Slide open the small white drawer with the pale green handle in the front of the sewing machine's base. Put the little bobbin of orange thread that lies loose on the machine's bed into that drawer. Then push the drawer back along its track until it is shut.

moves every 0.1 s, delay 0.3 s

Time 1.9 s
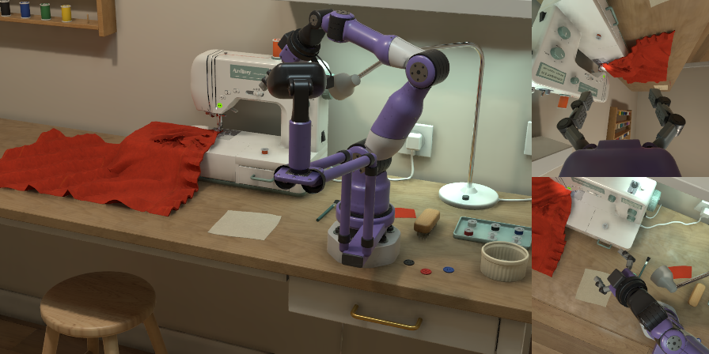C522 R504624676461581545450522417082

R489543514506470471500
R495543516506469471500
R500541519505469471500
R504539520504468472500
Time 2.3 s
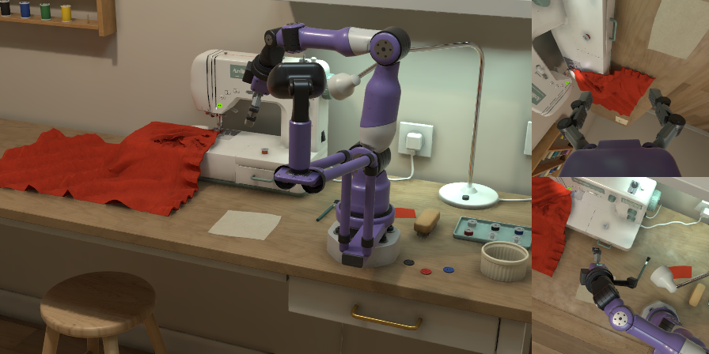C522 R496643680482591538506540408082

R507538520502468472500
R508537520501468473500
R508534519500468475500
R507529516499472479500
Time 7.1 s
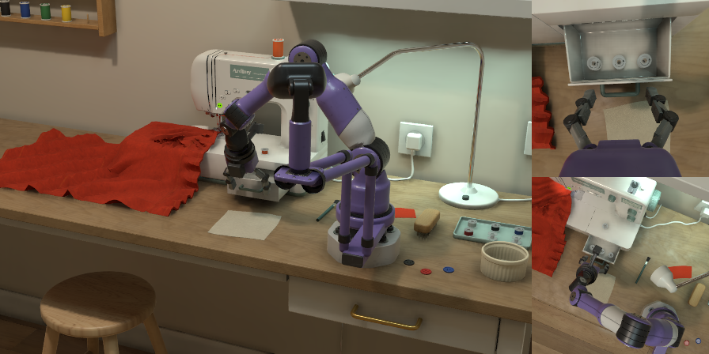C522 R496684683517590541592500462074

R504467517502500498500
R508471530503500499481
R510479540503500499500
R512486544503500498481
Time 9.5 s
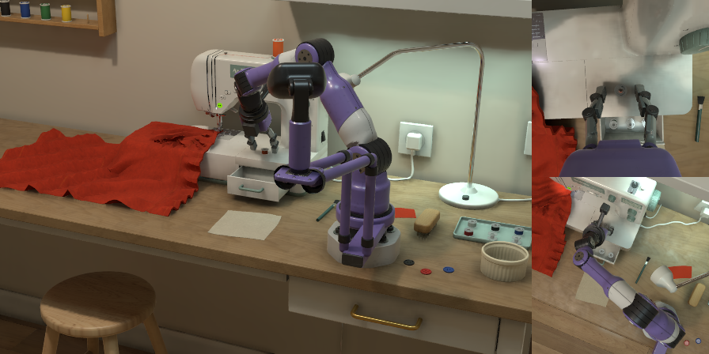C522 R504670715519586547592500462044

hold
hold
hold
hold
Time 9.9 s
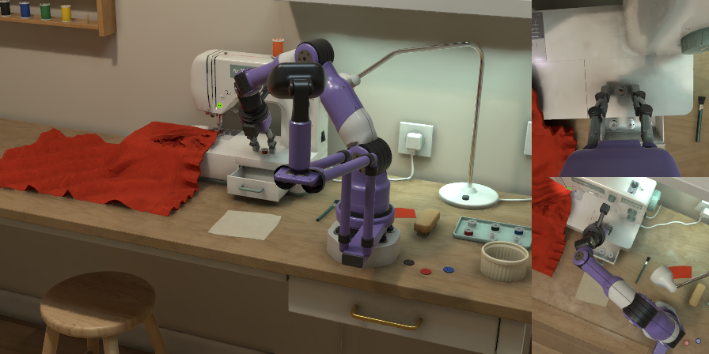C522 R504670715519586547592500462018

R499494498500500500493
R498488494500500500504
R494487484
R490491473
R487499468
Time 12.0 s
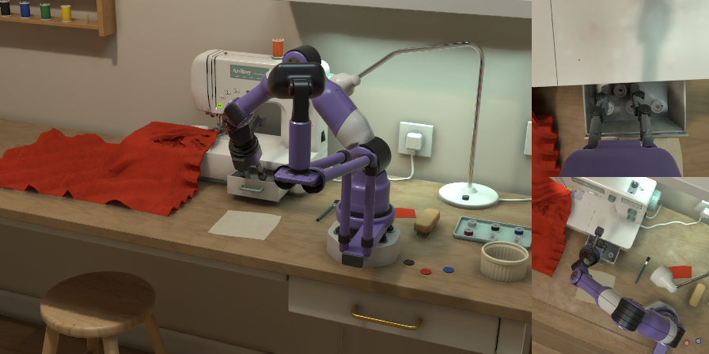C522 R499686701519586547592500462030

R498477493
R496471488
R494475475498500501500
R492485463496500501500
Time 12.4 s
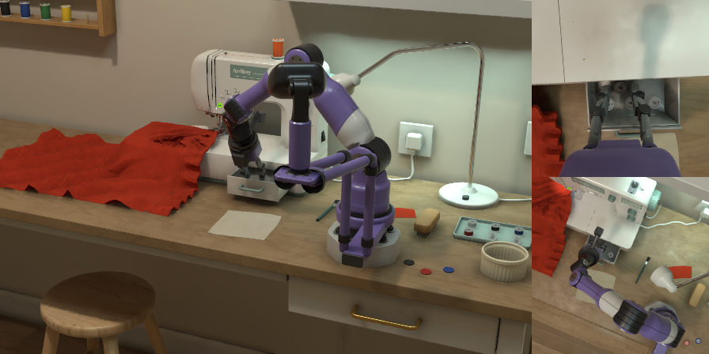C522 R498680700519586547592500462030

R492498458495500501500
R493509459495500502500
R496521474
R498529490498500500500
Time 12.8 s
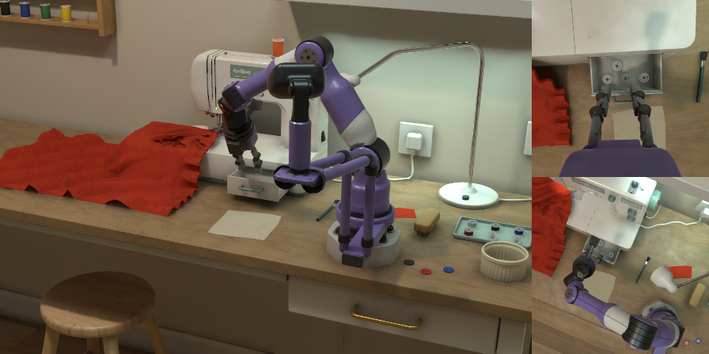C522 R495674683517589543593500462030

R500526497
R501517499
R500508500
hold
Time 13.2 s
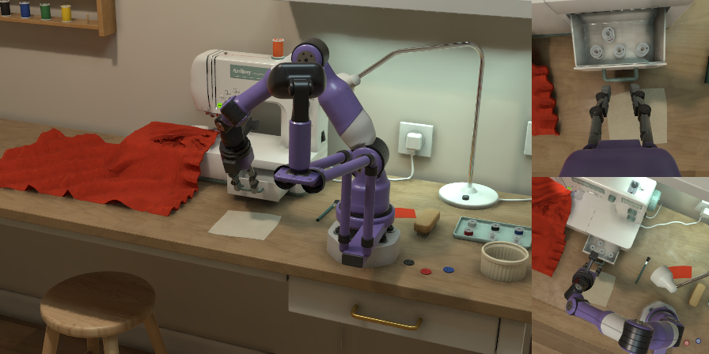C522 R494684678517590541592500462030

hold
R501500503
R503500506
R504500511
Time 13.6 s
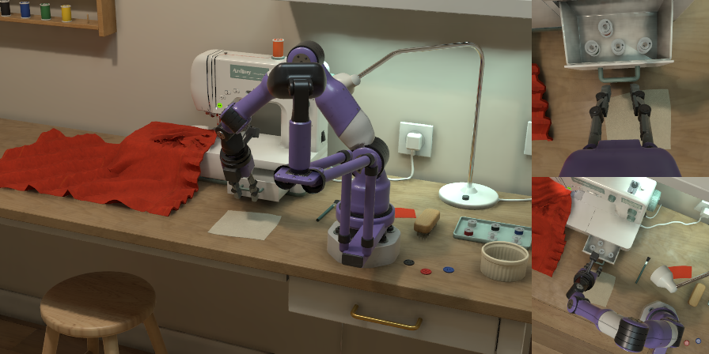C522 R494685678517590540592500462030

R506500515
R508500519
R508499520
R508499520
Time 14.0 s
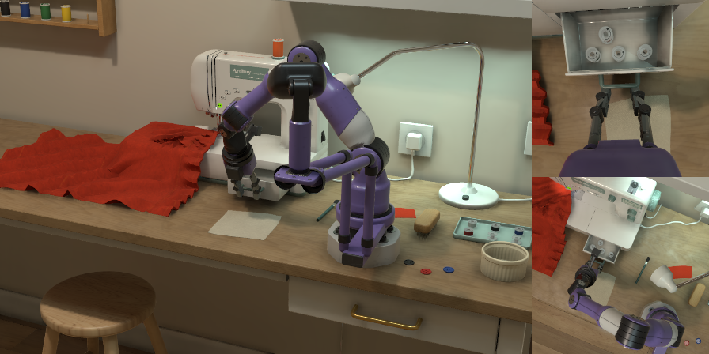C522 R496685683517590540592500462030

R508500519
R507500515
R505500511
R503499508
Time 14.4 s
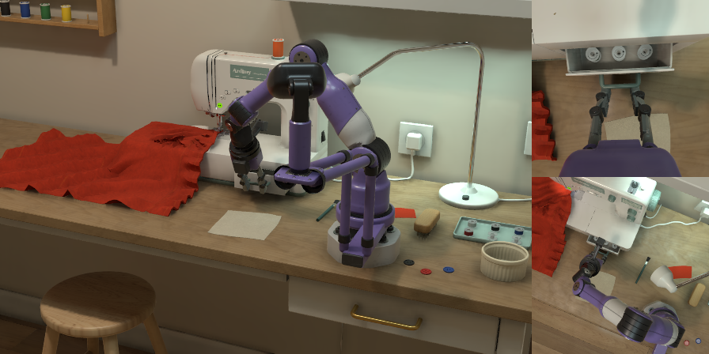C522 R499685692516590540592500462030

R502499506
R502500504
R501500503
R501500502
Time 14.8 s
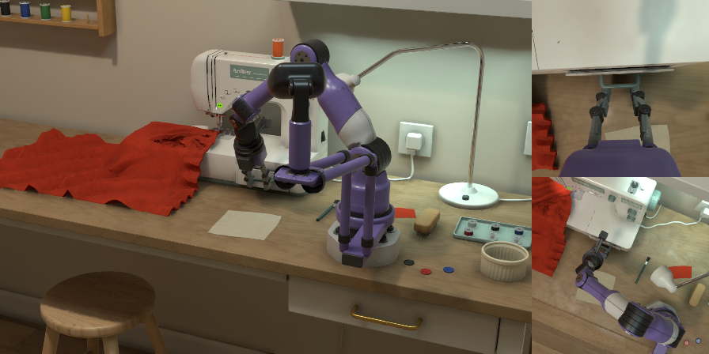C522 R501685696517590540592500462030

hold
hold
R498498495500500500503
R496493489500500500523
R493482484
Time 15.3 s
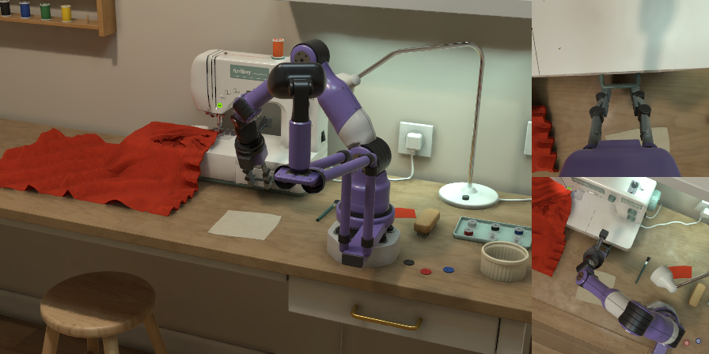C522 R501685696517590540592500462030

R492471481500500500540
R492464482500500500536
R493464484500500500523
R496473489
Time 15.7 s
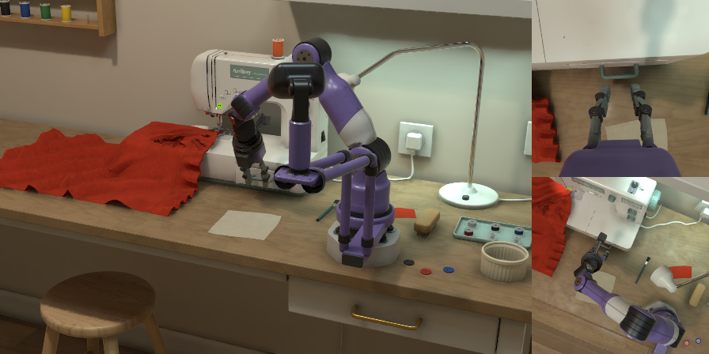C522 R499677690516590541592500462059

R497483493
hold
R500498499
hold
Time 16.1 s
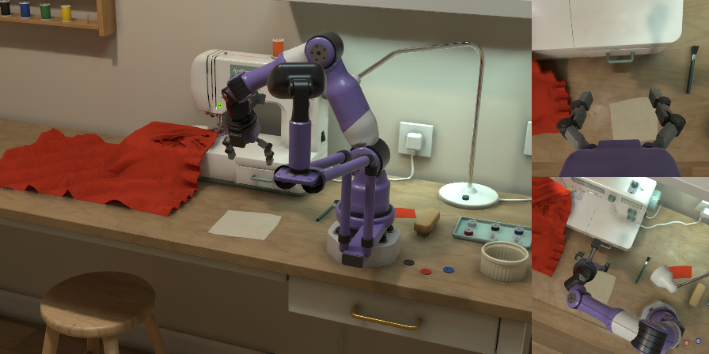C522 R497665685516590541593501462082

hold
hold
hold
hold
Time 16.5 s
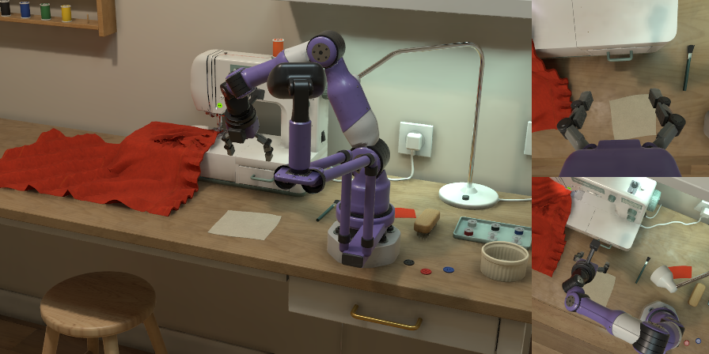C522 R497665684516590541592500462082

hold
hold
hold
hold
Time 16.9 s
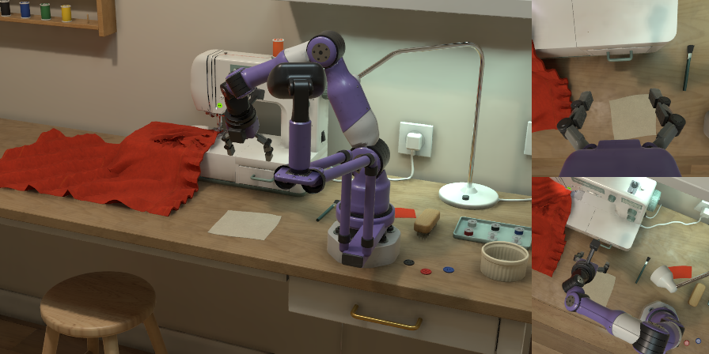C522 R497665684516590541592500462082

hold
hold
hold
hold
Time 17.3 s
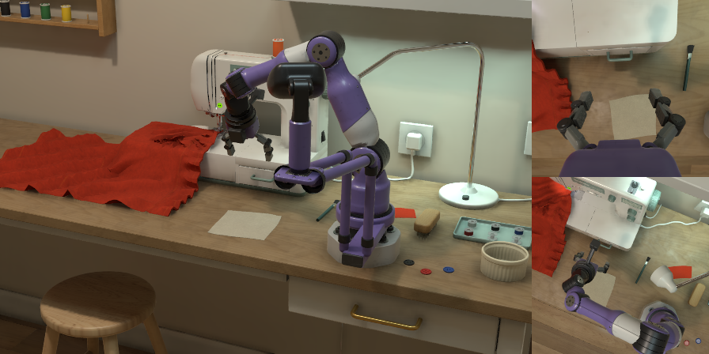C522 R497665684516590541592500462082

done
